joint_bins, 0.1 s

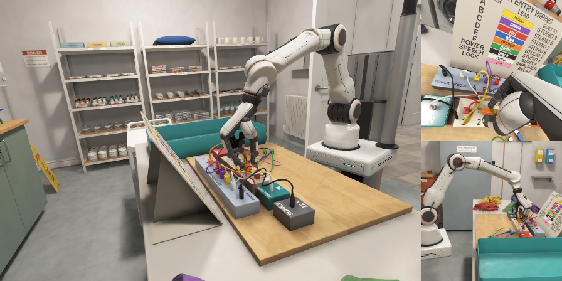R joints -1 24 86 -29 63 31, 703 10 95, -19 25 -95, 73 -61 -30, 8, tips 21 46 177, 22 87 178, 9 62 106, -14 57 94, -31 55 84. Torso joints 390. Base. Camera 1194 536 388, -53 -80 -29, -82 57 -6

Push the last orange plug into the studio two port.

128 128 128 128 127 128 14 128 128 128 128 128 128 128 128 128 128 128 128 128 128 128 128 128 128 128
